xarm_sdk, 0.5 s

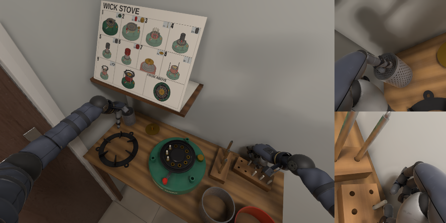R 547 -312 77, 8 5 -100, 89 45 10, 8, tips 18 30 107, 18 63 108, 6 43 74, -10 40 66, -21 39 60. L 644 347 132, 0 0 -100, -100 4 0, 94, tips 15 8 124, 24 -102 126, 6 -102 126, -10 -40 66, -22 -39 60. Base. Camera 129 14 770, 68 12 -72, 18 -98 0
right.set_servo_cartesian([546.8, -311.6, 77.4, 174.4, -0.3, 116.9])
right.set_gripper_position(70)
right.move_thumb(17.6, 30.3, 106.7)
right.move_index(17.6, 63.5, 108.1)
right.move_middle(5.9, 42.9, 74.0)
right.move_ring(-9.7, 40.1, 65.9)
right.move_little(-21.1, 39.4, 59.7)
left.set_servo_cartesian([643.7, 346.9, 132.1, -179.9, -0.1, -92.3])
left.set_gripper_position(835)
left.move_thumb(15.2, 7.8, 124.3)
left.move_index(24.1, -101.5, 125.7)
left.move_middle(5.9, -101.5, 125.5)
left.move_ring(-9.9, -40.0, 66.1)
left.move_little(-21.5, -39.0, 59.7)
base.move(0.0, 0.0, 0.0)

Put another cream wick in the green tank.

right.set_servo_cartesian([546.9, -311.8, 58.4, 174.5, -0.3, 116.9])
right.set_gripper_position(58)
right.move_thumb(17.6, 31.4, 106.2)
right.move_index(18.0, 62.6, 107.8)
right.move_middle(6.0, 43.7, 74.7)
right.move_ring(-9.9, 40.1, 65.8)
right.move_little(-21.0, 39.4, 58.7)
left.set_servo_cartesian([643.5, 346.9, 132.3, -179.9, -0.1, -92.3])
left.set_gripper_position(833)
left.move_thumb(15.3, 7.9, 124.8)
left.move_index(23.7, -101.0, 125.5)
left.move_middle(5.9, -102.2, 125.4)
left.move_ring(-10.7, -40.1, 66.2)
left.move_little(-21.3, -39.1, 59.7)
base.move(-0.1, 0.0, 0.0)
